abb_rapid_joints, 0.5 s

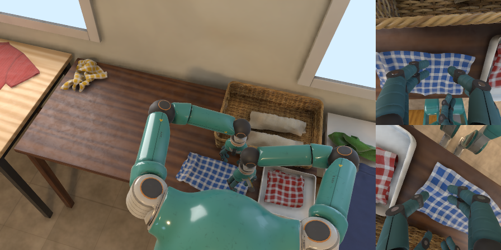R joints 89 38 -89 118 75 -76 -22, 328 -36 821, 0 0 -100, -53 85 0, 36, tips 0 -27 145, 12 26 147, -12 26 146. L joints 93 35 -86 97 -95 76 -14, 427 18 840, 0 0 -100, -11 -99 0, 36, tips 0 27 145, 12 -26 146, -12 -26 146. Torso joints 468. Base. Camera -289 40 2050, 56 14 -81, 26 -96 2
T_ROB_R: MoveAbsJ [88.7,38.5,-88.6,118.1,75.0,-76.0,-21.8], vmax, fine, tool0;
T_ROB_R: g_MoveTo 35.8;
T_ROB_R: Set_thumb [0.0,-27.2,145.4];
T_ROB_R: Set_index [11.5,25.7,146.6];
T_ROB_R: Set_middle [-11.5,25.7,146.2];
T_ROB_L: MoveAbsJ [93.1,34.8,-86.3,96.8,-95.3,75.6,-14.3], vmax, fine, tool0;
T_ROB_L: g_MoveTo 35.8;
T_ROB_L: Set_thumb [0.0,27.1,145.5];
T_ROB_L: Set_index [11.5,-25.8,146.5];
T_ROB_L: Set_middle [-11.5,-25.7,146.5];
Set_torso [468.2];
Set_base [0.0,0.0,0.0];

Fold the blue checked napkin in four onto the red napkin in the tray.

T_ROB_R: MoveAbsJ [87.3,38.0,-87.5,118.6,74.2,-77.2,-1.5], vmax, fine, tool0;
T_ROB_R: g_MoveTo 36.2;
T_ROB_R: Set_thumb [0.0,-27.4,145.8];
T_ROB_R: Set_index [11.5,26.6,146.8];
T_ROB_R: Set_middle [-11.5,25.6,146.1];
T_ROB_L: MoveAbsJ [93.6,28.8,-86.3,91.4,-95.3,75.9,-15.0], vmax, fine, tool0;
T_ROB_L: g_MoveTo 36.3;
T_ROB_L: Set_thumb [0.0,27.4,145.8];
T_ROB_L: Set_index [11.5,-25.8,146.7];
T_ROB_L: Set_middle [-11.5,-26.2,146.6];
Set_base [0.2,0.2,0.0];
